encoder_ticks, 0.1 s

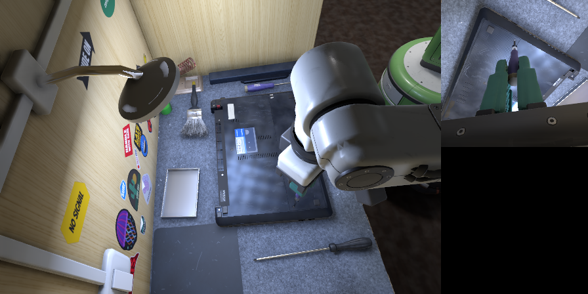R joints -29 83 82 76 -81 -96 50, 877 -110 905, 0 0 -100, 99 -11 0, 13. Torso joints 345. Camera 1089 -46 1353, -34 -42 -84, -65 75 -11
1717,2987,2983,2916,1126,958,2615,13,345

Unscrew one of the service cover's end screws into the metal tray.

1719,2990,2990,2912,1122,964,2965,4,346
